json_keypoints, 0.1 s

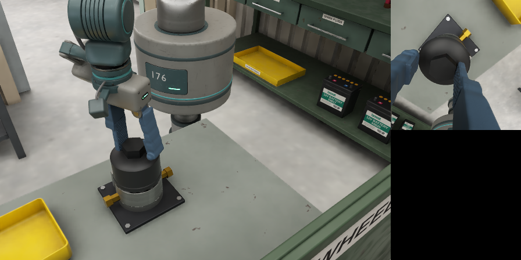R 593 122 147, -1 -1 -100, -8 -100 1, 60. Base. Camera 998 423 567, -73 -28 -62, -36 93 1
{"arm": {"points": [594.7, 122.6, 266.8, 596.5, 162.0, 146.5, 590.0, 82.0, 147.1]}, "base": [0.0, 0.0, 0.000]}

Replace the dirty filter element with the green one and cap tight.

{"arm": {"points": [589.5, 116.5, 267.1, 597.8, 155.4, 147.0, 579.7, 77.2, 147.2]}}
